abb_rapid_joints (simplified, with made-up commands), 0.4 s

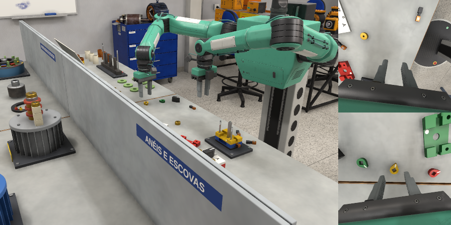R joints 107 69 -120 109 -89 75 -53, 524 -413 58, 0 1 -100, 100 2 0, 44. L joints 108 5 -105 105 -76 73 0, 448 -89 132, 1 0 -100, -100 9 -1, 32. Torso joints 566. Base. Camera 1447 793 622, -61 -68 -40, -74 67 1
T_ROB_R: MoveAbsJ [107.0,69.0,-119.6,108.8,-88.5,74.6,-53.2], v10, fine, tool0;
T_ROB_R: g_MoveTo 44.4;
T_ROB_L: MoveAbsJ [107.8,5.4,-105.1,104.6,-76.2,73.3,-0.5], v10, fine, tool0;
T_ROB_L: g_MoveTo 32.1;
Set_torso [566.4];
Set_base [0.0,0.0,0.0];

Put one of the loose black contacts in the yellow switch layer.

T_ROB_R: MoveAbsJ [107.1,69.0,-119.6,109.0,-89.0,74.6,-52.8], v10, fine, tool0;
T_ROB_L: MoveAbsJ [107.1,-6.5,-104.2,99.8,-75.9,71.8,6.5], v300, fine, tool0;
Set_torso [565.6];
Set_base [0.1,-0.1,0.0];
